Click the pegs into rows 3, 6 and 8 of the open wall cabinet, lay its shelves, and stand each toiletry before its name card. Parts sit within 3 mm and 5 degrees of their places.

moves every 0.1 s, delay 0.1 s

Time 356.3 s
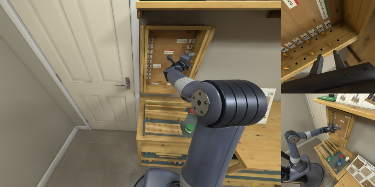C540 R582555401568488572506403478032e545531279

R481563492485483514500
R478563493485482516500
R476561490484483517500
R474559485484484517500
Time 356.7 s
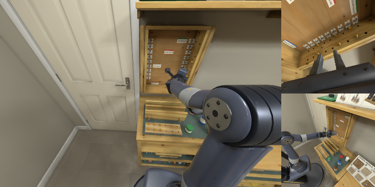C540 R573582397546518587529404505032e546529273

R473556479485485517500
R471553475485486518500
R469550470485488519500
R469546466485488519500
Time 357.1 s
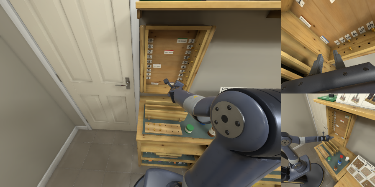C540 R560606388519547587549419533032e547528269

R466545460484488520500
R465541456484489520500
R464536452484490521500
R463532449483490521500
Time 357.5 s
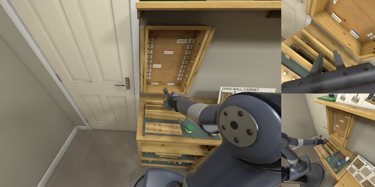C540 R544624370488566574562447558032e547527265

R463527447484490521500
R463526447484491521500
R465530453485492520500
R469536460487493518500
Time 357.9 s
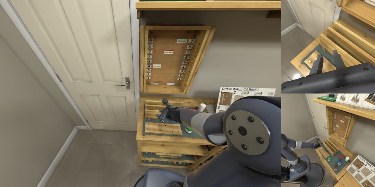C540 R528636348457573554564483575032e548527266

R480538475492496512500
R490538488496498505500
R496528495
R500517497
